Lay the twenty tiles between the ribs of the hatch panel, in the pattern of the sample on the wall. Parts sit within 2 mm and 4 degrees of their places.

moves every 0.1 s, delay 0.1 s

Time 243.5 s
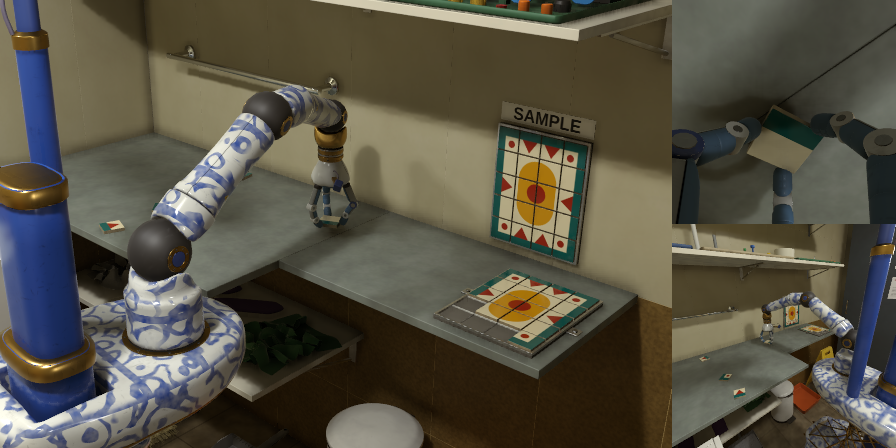C523 R499696728500600501407500537050t500470646i530516646m469516646e467615656

R531489458500525499500
R537495450501529498500
R539498447501531498500
R540499446501532499500
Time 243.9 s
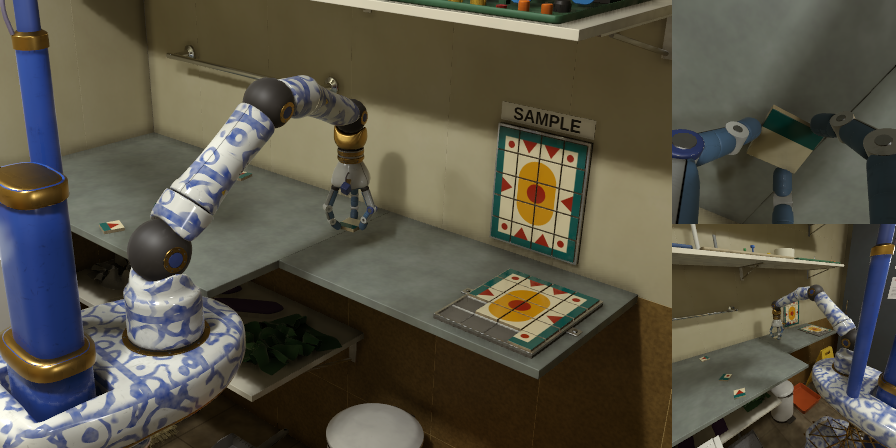C523 R514694709503600502429501570050t500470646i530516646m469516646e469606644

R539500447501532499500
R540500447502532498500
R540499446502532498500
R539499446502532499500
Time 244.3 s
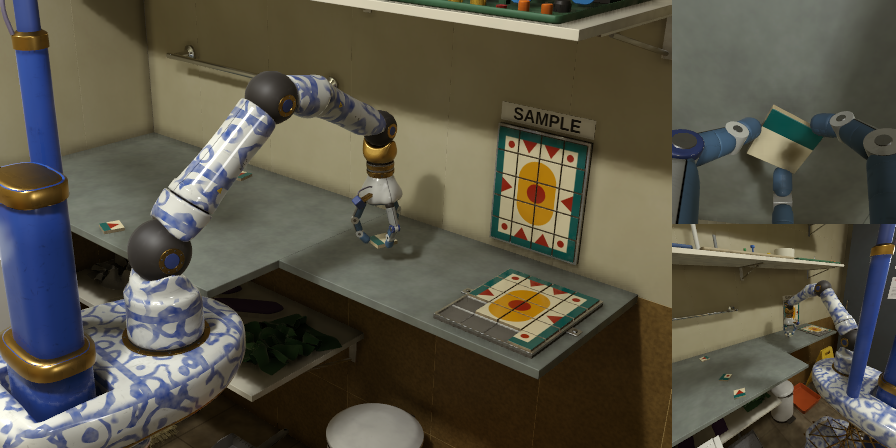C523 R530694687506600503468499595050t500470646i530516646m469516646e471601634

R539499447502532499500
R539500447502532498500
R540500447503532498500
R540500447503532499500
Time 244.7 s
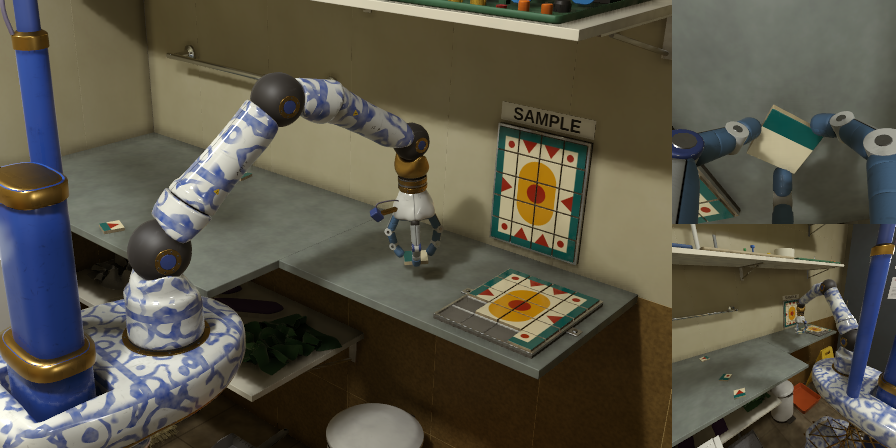C523 R547694665509599504514495599050t500470646i530516646m469516646e475601627

R539500447503531499500
R538501448503530498500i489497497m511497497
R533501455503527498500
R527501464503522499500
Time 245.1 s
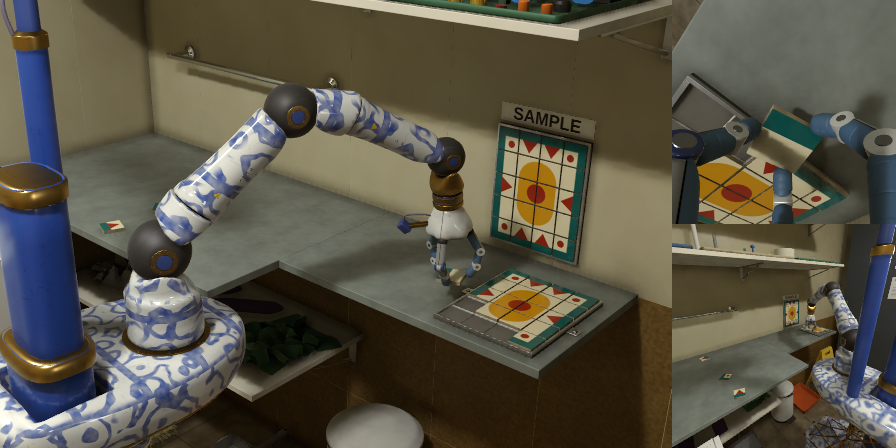C523 R563694644512599504554490584050t500470646i530516646m469516646e482605621

R518501475502515499500
R511501484501509499500
R505500492500504499500
R502500498
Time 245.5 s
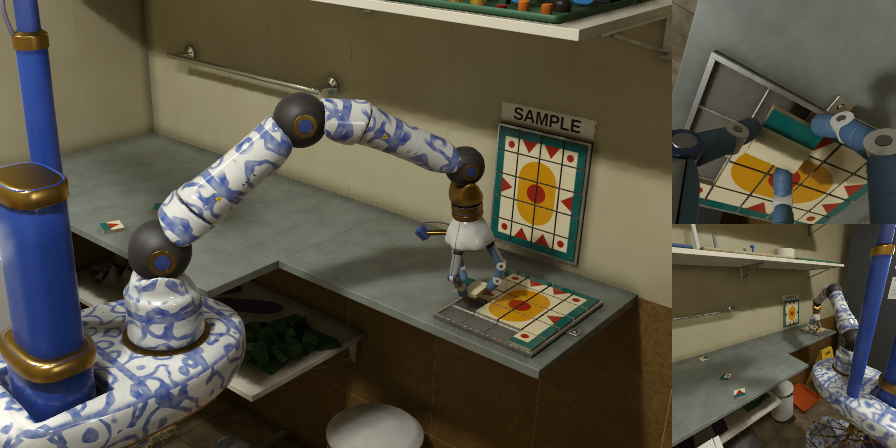C523 R568694636513599504566488574050t500470646i530516646m469516646e484607618

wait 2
Ri489497497
hold
R499503500501500500500
R498509500502501499500
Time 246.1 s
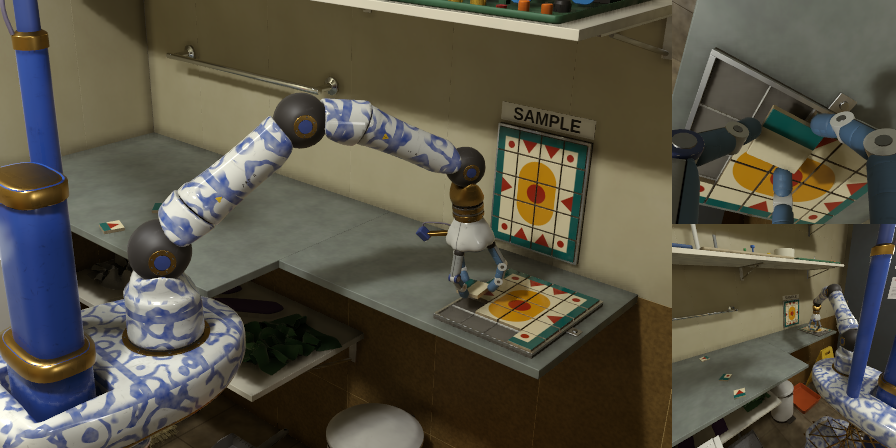C523 R568695636514599504566488574050t500470646i530516646m469516646e485607618

R498513499502501498500
R499513500
R499511500
R499508500
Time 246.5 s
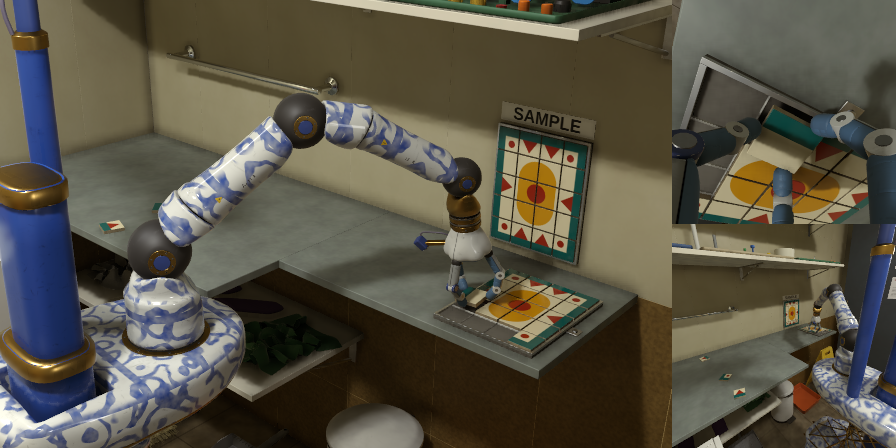C523 R568700636515599506566485573050t500470646i530516646m469516646e485608618

R498505500
R497502500
R497500500t500502499i494499499m506498499
Rt500499500i500500501m501500500
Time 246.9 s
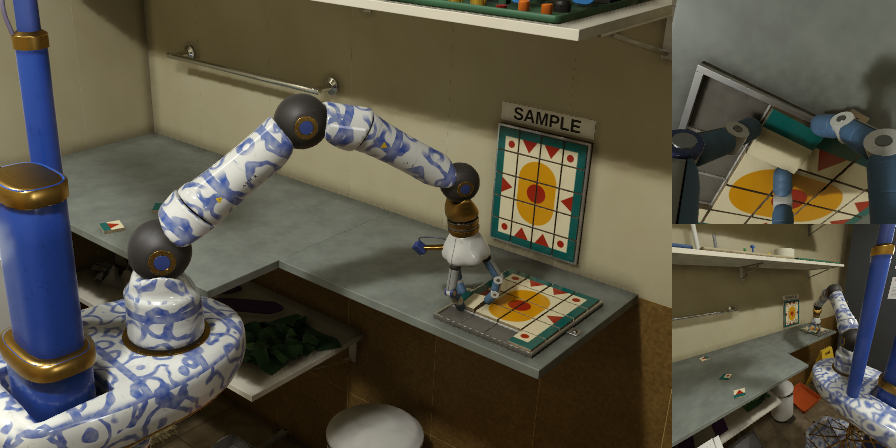C523 R567702636515599506566485573051t500470646i530516646m469517647e485607618

Ri501500500m499500500
Rt500498500i501501500m499501500
Rt500497500i502501499m499501499
Rt500497500i503502500m498501500
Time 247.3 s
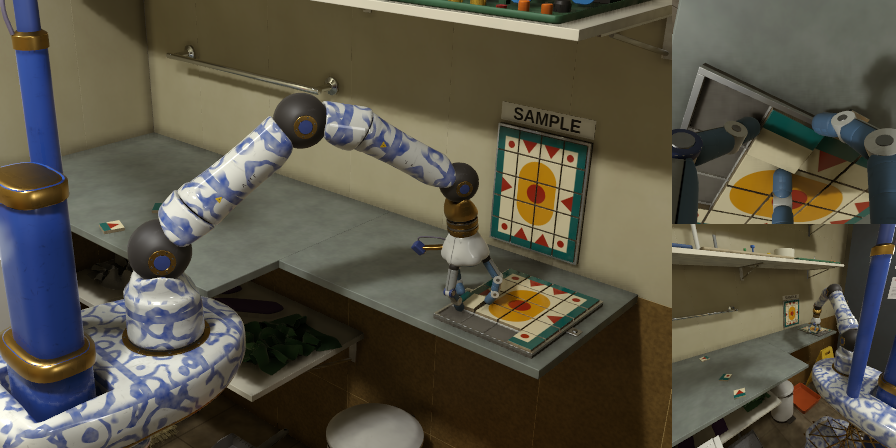C523 R567702636515599506566485573055t500468646i532517647m466518647e485607618

Rt500493501i504503500m496503500
Ri502502500m497503500
Rt500495501m499502500
Rt500496500m501500500
